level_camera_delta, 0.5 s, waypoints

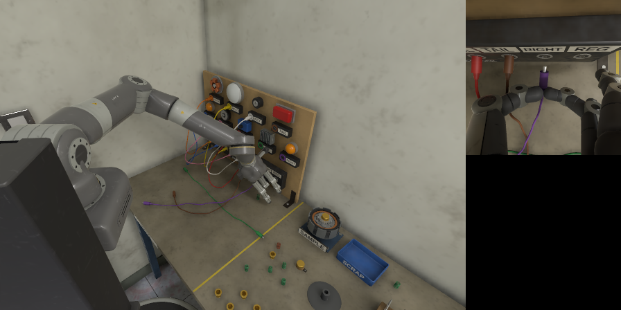R 107 723 828, 27 90 35, 64 11 -76, 0, tips 0 -13 158, 30 96 176, 0 10 160, -30 94 176. Base. Camera 798, 0 58 82, 100 0 0

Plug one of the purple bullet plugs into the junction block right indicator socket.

R510500510t500504498i500501499m500495498r500501499 B500500500
